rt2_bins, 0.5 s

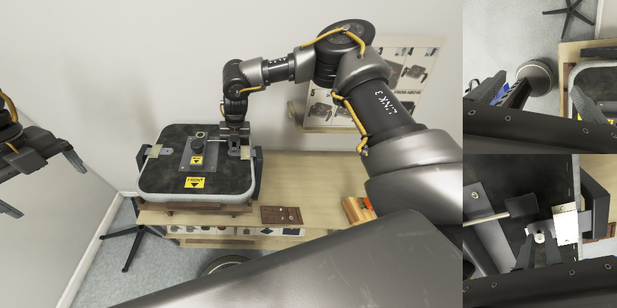R 543 -144 277, 0 0 -100, -28 -96 0, 17. L 378 314 452, -11 12 -99, 81 -56 -16, 110. Base. Head -15 50. Camera 124 -20 753, 62 -17 -77, -26 -97 0

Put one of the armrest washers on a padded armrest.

0 128 128 117 128 128 128 255 128 128 128 128 128 128 0 128 128 128 128 128
